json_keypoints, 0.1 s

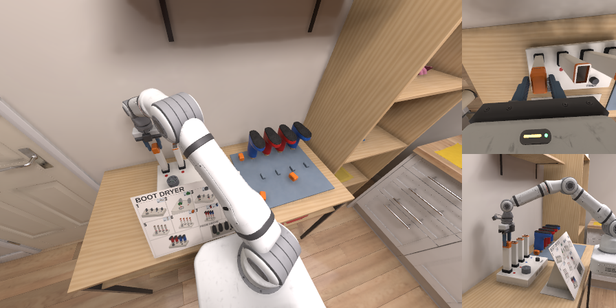R 648 328 239, 2 0 -100, 0 -100 0, 42. Base. Head -17 47. Camera 0 127 792, 65 -20 -73, -29 -96 0
{"arm": {"points": [645.9, 327.0, 359.3, 648.0, 358.4, 239.5, 648.1, 296.7, 239.2]}, "base": [0.0, 0.0, 0.000], "head": [-0.297, 0.821]}

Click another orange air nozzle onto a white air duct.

{"arm": {"points": [646.1, 327.1, 372.0, 648.3, 358.5, 252.1, 648.4, 296.8, 251.8]}, "base": [0.3, 0.0, 0.000]}
